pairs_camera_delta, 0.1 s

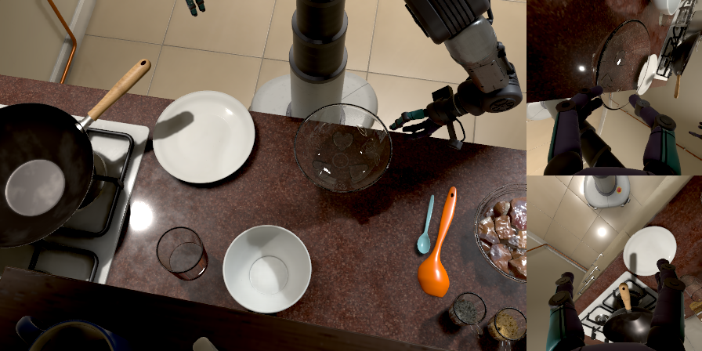R -134 -308 964, 6 37 93, 56 76 -34, 83, tips 0 -50 96, 8 49 97, -8 49 97. L 241 -80 1006, -70 33 64, -71 -21 -67, 27, tips 0 21 97, 8 -17 97, -8 -17 97. Camera 1034, -6 -37 -93

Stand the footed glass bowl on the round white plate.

R: position x=+0 y=+0 z=+0 | L: position x=+0 y=+2 z=+7 rotation rx=+0.6 ry=-1.1 rz=-0.7 grip=-15 thumb thumb_x=+0 thumb_y=-12 thumb_z=-4 index index_x=+0 index_y=+9 index_z=-3 middle middle_x=+0 middle_y=+9 middle_z=-3
